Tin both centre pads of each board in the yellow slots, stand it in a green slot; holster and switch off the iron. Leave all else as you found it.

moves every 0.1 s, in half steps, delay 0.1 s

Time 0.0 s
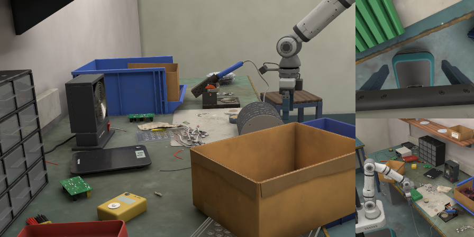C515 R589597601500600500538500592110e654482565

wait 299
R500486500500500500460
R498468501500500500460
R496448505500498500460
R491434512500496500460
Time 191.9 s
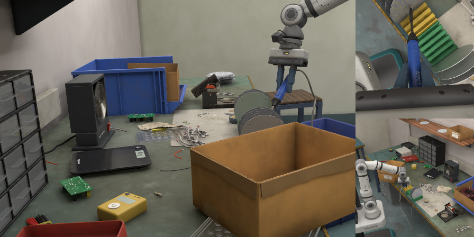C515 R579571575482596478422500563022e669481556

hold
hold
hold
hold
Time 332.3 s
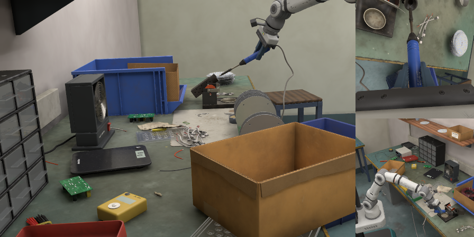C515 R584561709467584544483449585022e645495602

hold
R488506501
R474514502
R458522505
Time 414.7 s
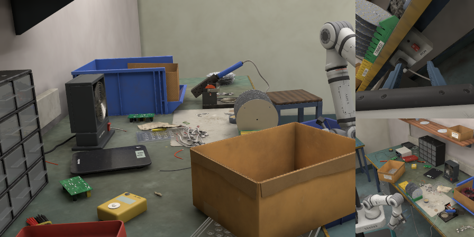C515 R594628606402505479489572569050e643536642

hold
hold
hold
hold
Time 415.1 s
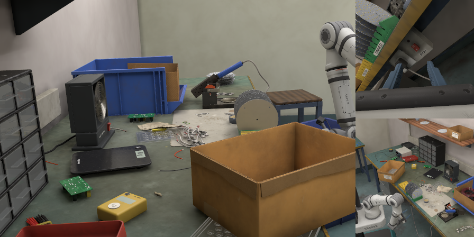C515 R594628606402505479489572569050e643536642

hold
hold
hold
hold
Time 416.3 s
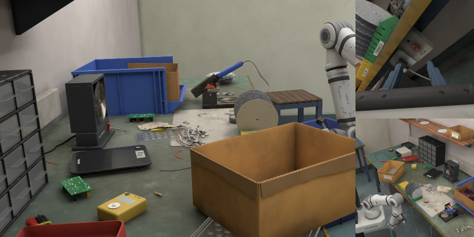C515 R594628606402505479489572569050e643536642

hold
hold
hold
hold
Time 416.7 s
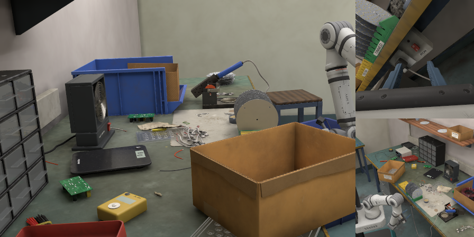C515 R594628606402505479489572569050e643536642

done
